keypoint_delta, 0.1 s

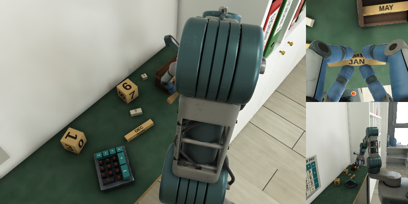R 64 680 534, -16 97 19, 98 17 -5, 21, tips 0 -21 157, 24 0 157, 0 19 157, -21 0 157. Camera 765, -2 81 59, 100 3 0

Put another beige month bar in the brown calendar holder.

R533505533498494516469493518t500509496i488500495m500487494r513500494
